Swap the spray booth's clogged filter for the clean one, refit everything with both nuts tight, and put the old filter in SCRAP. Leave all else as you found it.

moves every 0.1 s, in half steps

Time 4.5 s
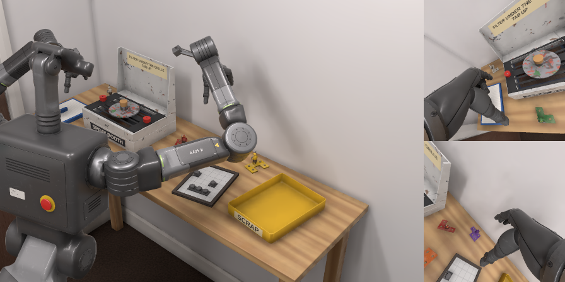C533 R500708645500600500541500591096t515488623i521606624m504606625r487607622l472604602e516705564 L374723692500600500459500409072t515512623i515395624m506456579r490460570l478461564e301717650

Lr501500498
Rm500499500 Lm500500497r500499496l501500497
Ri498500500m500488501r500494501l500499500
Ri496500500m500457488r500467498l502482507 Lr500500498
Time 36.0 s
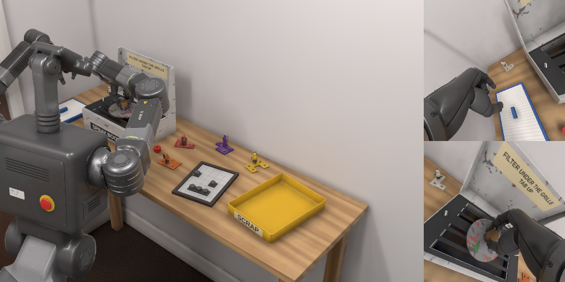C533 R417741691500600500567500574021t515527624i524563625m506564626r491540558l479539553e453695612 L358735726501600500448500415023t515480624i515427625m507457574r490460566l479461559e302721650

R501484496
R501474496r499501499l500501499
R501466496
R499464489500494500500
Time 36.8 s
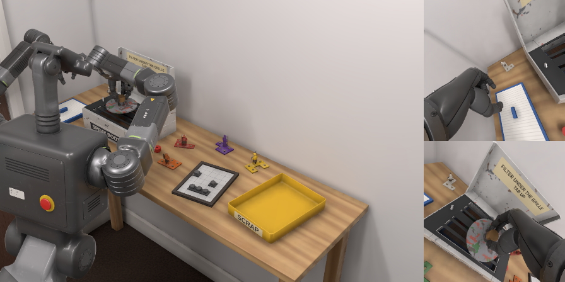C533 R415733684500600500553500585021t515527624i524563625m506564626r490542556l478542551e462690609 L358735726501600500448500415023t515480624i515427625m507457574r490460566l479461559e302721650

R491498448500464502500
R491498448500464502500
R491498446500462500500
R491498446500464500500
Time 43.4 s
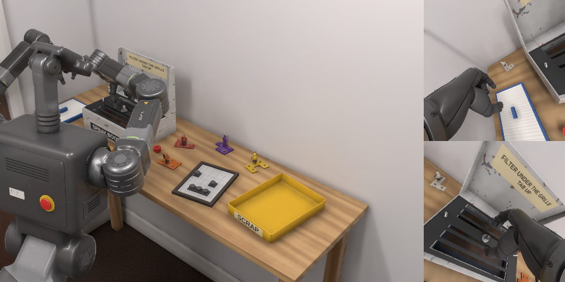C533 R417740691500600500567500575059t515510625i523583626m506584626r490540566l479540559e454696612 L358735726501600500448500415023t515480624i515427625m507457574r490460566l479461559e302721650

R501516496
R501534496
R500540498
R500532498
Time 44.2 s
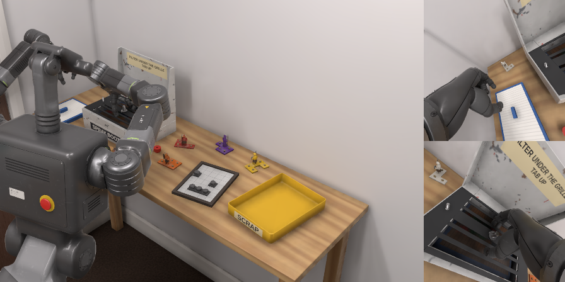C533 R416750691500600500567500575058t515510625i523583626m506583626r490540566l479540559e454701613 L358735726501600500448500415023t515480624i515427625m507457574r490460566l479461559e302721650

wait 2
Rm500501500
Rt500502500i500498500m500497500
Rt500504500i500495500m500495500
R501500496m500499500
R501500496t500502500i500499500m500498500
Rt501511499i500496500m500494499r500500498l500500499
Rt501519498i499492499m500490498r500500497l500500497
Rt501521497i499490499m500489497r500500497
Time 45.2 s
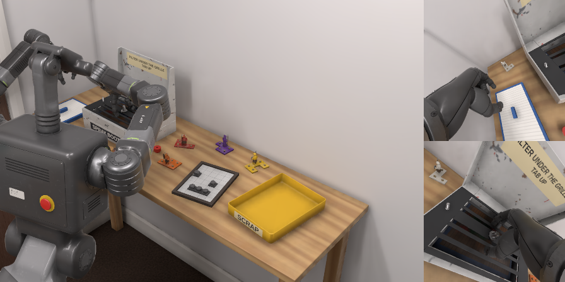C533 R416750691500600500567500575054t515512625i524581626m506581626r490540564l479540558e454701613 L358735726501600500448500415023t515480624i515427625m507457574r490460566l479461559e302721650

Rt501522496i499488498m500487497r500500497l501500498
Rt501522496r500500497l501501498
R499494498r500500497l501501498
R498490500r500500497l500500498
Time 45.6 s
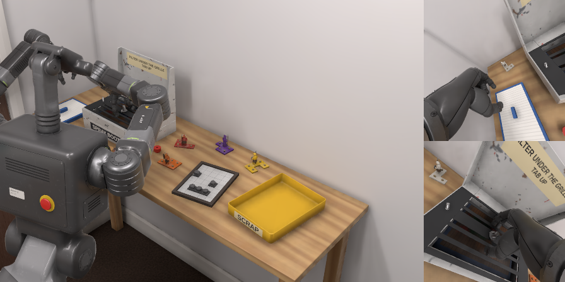C533 R416750691500600500567500575053t515512624i523580625m506581625r490540560l479540555e454701613 L358735726501600500448500415023t515480624i515427625m507457574r490460566l479461559e302721650

R501486496l500500498
R506482491r500501497l500500498
R503482495
R496482499l500501498
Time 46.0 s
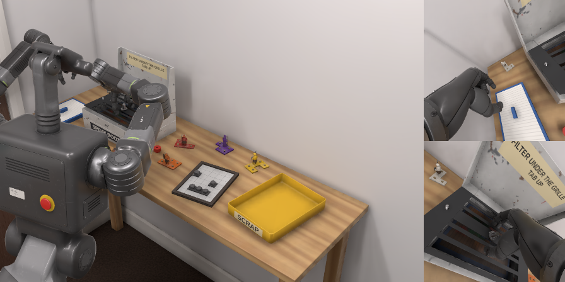C533 R417748691500600500567500575053t515512624i524580625m506580625r490541557l479540552e455700612 L358735726501600500448500415023t515480624i515427625m507457574r490460566l479461559e302721650

R499482498
R504484493i499489499r499501499
R501484494
R498484500
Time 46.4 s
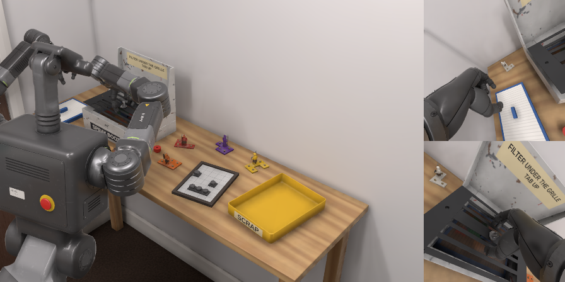C533 R416745691500600500566500575053t515512624i524580625m506581625r490542556l478541551e454698612 L358735726501600500448500415023t515480624i515427625m507457574r490460566l479461559e302721650

R500484498
R506486493
R505486495
R498484500
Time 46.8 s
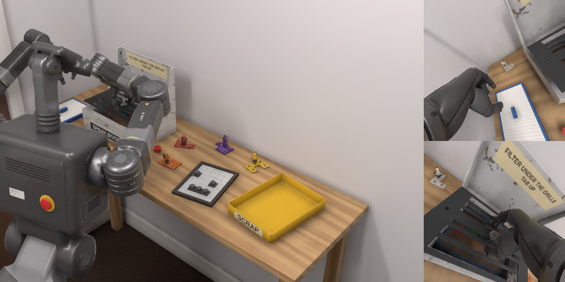C533 R417743691500600500567500575053t515512624i524580625m506581625r490542556l478541551e454697612 L358735726501600500448500415023t515480624i515427625m507457574r490460566l479461559e302721650

R496484501
R499486498
hold
hold
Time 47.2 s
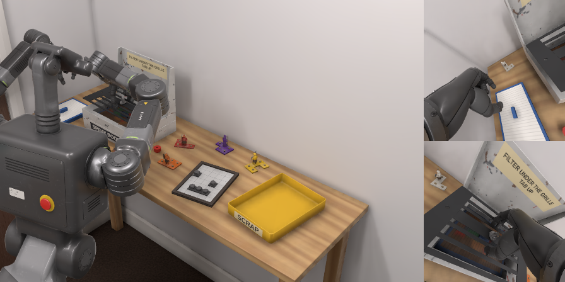C533 R416741691500600500567500575053t515512624i524580625m506581625r490542556l478541551e453696612 L358735726501600500448500415023t515480624i515427625m507457574r490460566l479461559e302721650

R503496497
hold
R501494494
R505488481
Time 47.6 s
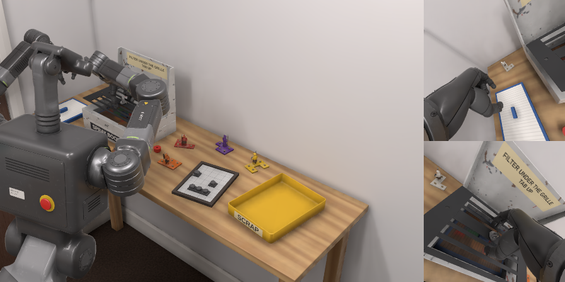C533 R417741690500600500567500575053t515512624i524580625m506581625r490542556l478541551e454696612 L358735726501600500448500415023t515480624i515427625m507457574r490460566l479461559e302721650

R511480464
R526474447
R543474435 L506496493
R563482429 L522496485500502500500
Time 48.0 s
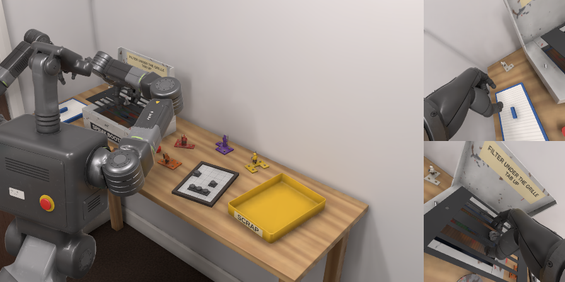C533 R423737679500600501566499575053t515512624i524580625m506581625r490542556l478541551e465693609 L358735726501600500448500415023t515480624i515427625m507457574r490460566l479461559e302721650

R576488429 L544498474500504502500
R582492428 L569500458500506502500e517502506
R583492426 L588500446500508500500
R583492426 L595498442502508499500
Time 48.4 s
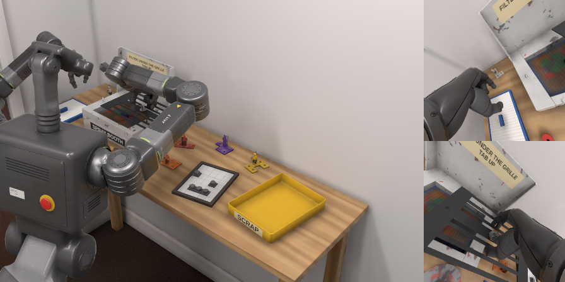C533 R440736665500600501566499575053t515512624i524580625m506581625r490542556l478541551e485691599 L374735717500600500444500417023t515480624i515427625m507457574r490460566l479461559e305721652

R583494426 L600502439500508500500
R584494429 L600502439500508500500
R585492427 L600502439500510500500
R582492428 L598504438500508500500
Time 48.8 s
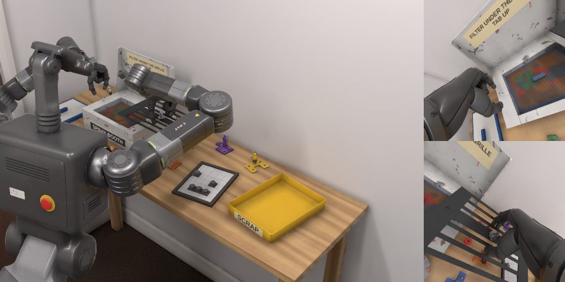C533 R457735650500600501567499575053t515512624i524580625m506581625r490542556l478541551e502692584 L394736705500600500439500421023t515480624i515427625m507457574r490460566l479461559e315724655

R580492428 L596508438500508500500e556504514
R580492430t502522497r500501499 L590512438500508500500
R580492430 L581514442500508500500
R569492439 L561512454500506500500
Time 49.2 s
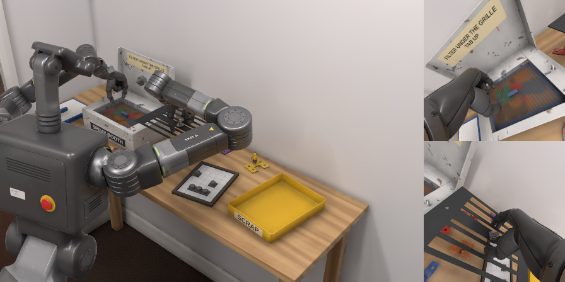C533 R474734636500600501567500575053t516512624i524580625m506580625r490543556l478541551e514694565 L413739693500600500434500425023t515480624i515427625m507457574r490460566l479461559e326725657

R556492450 L541510469
R538494464 L519504484499502498500
R525496475
R511496488
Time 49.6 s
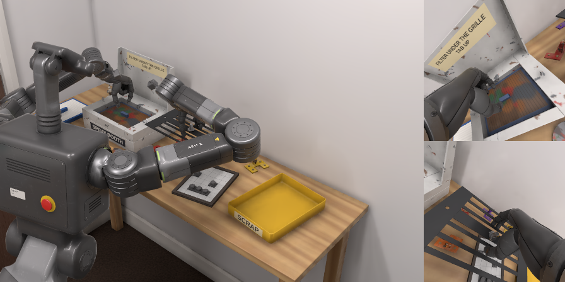C533 R482734629500600501567500575053t516512624i523580625m506580625r490543556l478541551e519696553 L417740690500600500434500425023t515480624i515427625m507457574r490460566l479461559e330726658

hold
hold
hold
hold
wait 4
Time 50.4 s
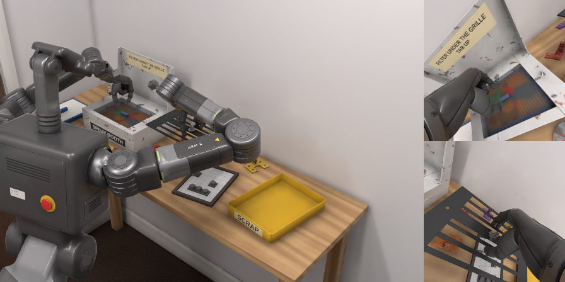C533 R482733629500600500567500575053t516512624i523580625m506580625r490543556l478541551e519696552 L417740691500600500434500425023t515480624i515427625m507457574r490460566l479461559e330726658

R494498499 L496498499
hold
R496496499
L498496500
hold
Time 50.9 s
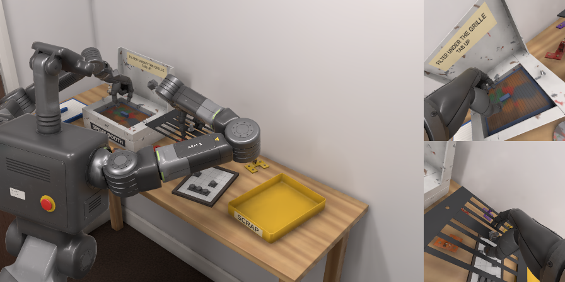C533 R482734629500600500567500575053t516512624i523580625m506580625r490543556l478541551e519696552 L416740691500600500434500425023t515480624i515427625m507457574r490460566l479461559e330726658

L498500500t500499500i500502500
L499514498t500496500i500505500
L498532500i500505500
L498540500t500496500i500505500
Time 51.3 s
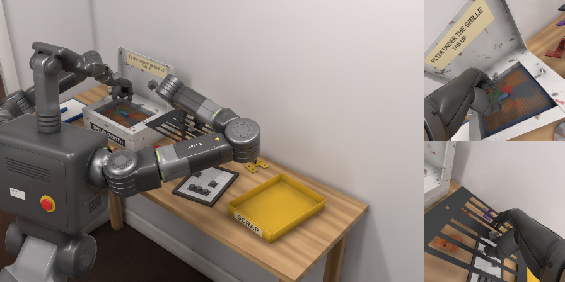C533 R482734629500600500567500575053t516512624i523580625m506580625r490543556l478541551e519696552 L416745691500600500434500425018t515476624i515432625m507457574r490460566l479461559e329728657

L498542500t500497500i500505500
L499536498t500497500i500505500
L499528498t500497500i500505500
L499514498t500497500i501505500
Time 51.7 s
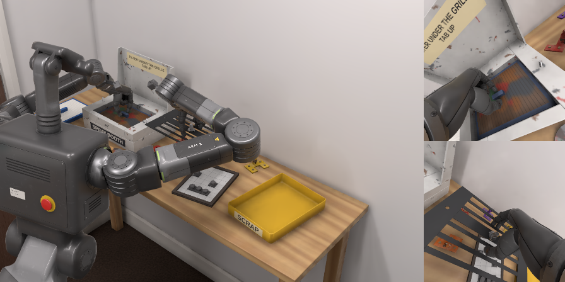C533 R482734629500600500567500575053t516512624i523580625m506580625r490543556l478541551e519696552 L416752691500600500434500425011t515473624i515438626m507457574r490460566l479461559e328732656

Lt500496500i501506500
L498498500t500496500i501505500
Lt500496500i500506500
Lt500496500i500501499
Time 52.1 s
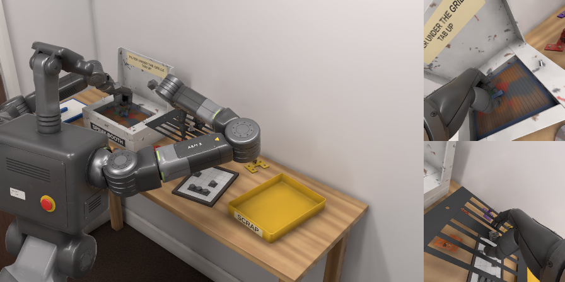C533 R482734629500600500567500575053t516512624i523580625m506580625r490543556l478541551e519696552 L416752691501600500434500425004t515468624i516442626m507456574r490460566l479461559e328733656

Rt500523497i500489499 Lt500496500i500500499
Lt500496500
Lt500499499i501505499
Lt500495498i501511497m500500498r500500498l500499499
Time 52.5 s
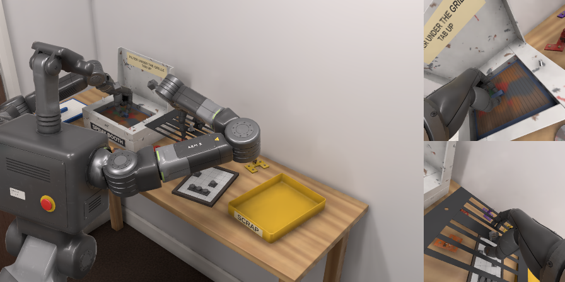C533 R482734629500600500567500575053t515512625i524580625m506580625r490543556l478541551e519696552 L416752691500600500434500425002t515466624i516442626m507456574r490460566l479461559e328733656

Lt501490496i502515495m500500497r500500497l501500497
Lt501489496m500500497r500500497l501500497
L497488497t501489497m500500497r500500497l501500497
L497478497m500500497r500500497
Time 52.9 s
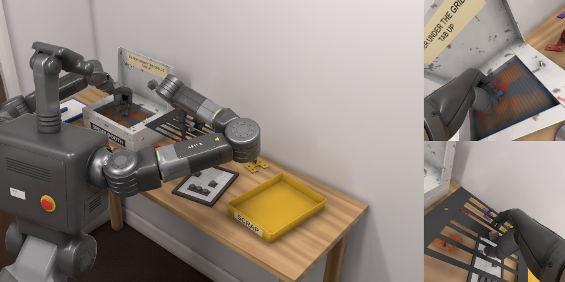C533 R482734629500600500567500575053t515512625i524580625m506580625r490543556l478541551e519696552 L416751691501600500434500425001t515466624i516444625m507456570r490460562l479461556e328732656

L499462498m500500497r500500497l500500498
Rt502523496i499490499 L499452498i502512496m500500497r500500497l500500498
L499442498
L499442498t501488496m500500497r500499497l500499498
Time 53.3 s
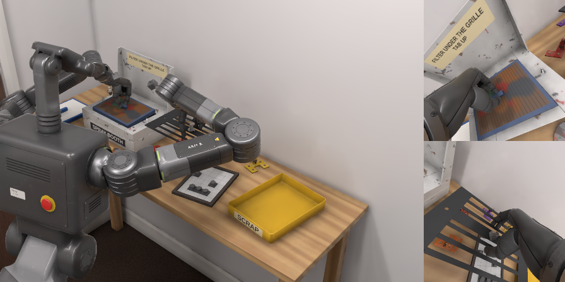C533 R482734629500600500567500575053t515512624i524580625m506580625r490543556l478541551e519696552 L416742691501600500434500425001t515467624i516445625m507456567r491460559l479461553e330728657

L495446497500490500500e510466509
L489458495500478500500m500500497
L484472492500468500500m500499498r499499499l500499499
L482486489500464500500
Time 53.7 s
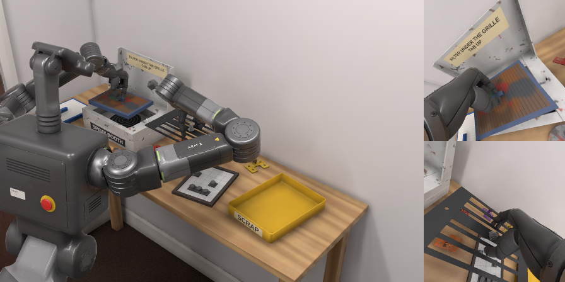C533 R482734629500600500567500575053t515512624i524580625m506580625r490543556l478541551e519696552 L414735690501600500444500417001t515466624i516444625m507456564r490459557l479460552e331723658

L480494489500464500500
L480496489500464502500m500500499r500498499l500499499
L482496489501464502500
L482496489502462500500e506484501
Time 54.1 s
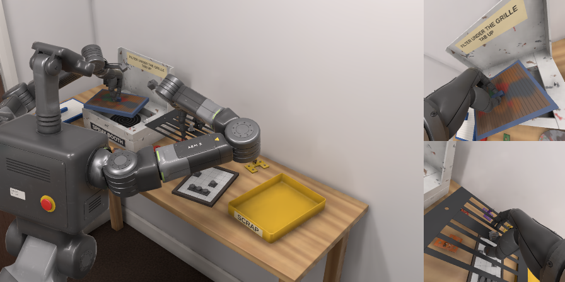C533 R482734629500600500567500575053t515512624i524580625m506580625r490543556l478541551e519696552 L411734688500600500471500404002t515466624i516444625m507455563r490457556l478458551e333722659

L482496489500462500500e501474502
L480496489500464500500e499468504
L480498489500464500500e501470504
L482496491500464500500e503468503
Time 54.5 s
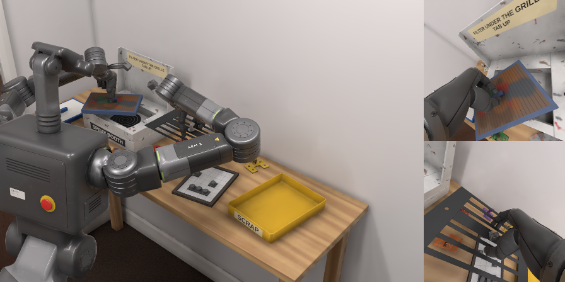C533 R482734629500600500567500575053t515512624i524580625m506580625r490543556l478541551e519696552 L407734686500600501498501400002t515466624i516444625m507455563r490457556l478458550e333716659

L482496489500464500500e508468502
Rt503523496 L480496489500462500500e506466501
L480498489498462500500e504452501
L482496489498464500500e502436499
